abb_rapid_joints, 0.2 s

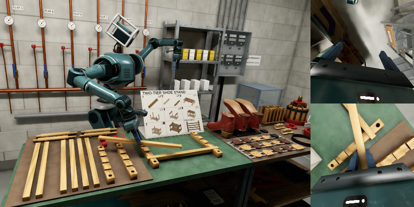R joints 90 88 -106 87 -81 50 -19, 451 -544 92, 41 10 -91, 24 -97 0, 21. L joints -18 126 34 103 126 -93 31, 390 334 363, 0 0 -100, 0 100 0, 110. Torso joints 394. Base. Camera 814 -1441 578, -30 91 -28, 94 33 7
T_ROB_R: MoveAbsJ [89.9,88.5,-106.0,87.2,-80.8,50.0,-19.2], vmax, fine, tool0;
T_ROB_R: g_MoveTo 21.2;
T_ROB_L: MoveAbsJ [-17.8,126.0,34.3,103.5,125.9,-92.6,30.8], vmax, fine, tool0;
T_ROB_L: g_MoveTo 110.0;
Set_torso [394.0];
Set_base [0.0,0.0,0.0];

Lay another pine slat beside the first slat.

T_ROB_R: MoveAbsJ [88.7,79.8,-104.9,82.3,-77.9,50.5,-23.3], vmax, fine, tool0;
T_ROB_R: g_MoveTo 0.2;
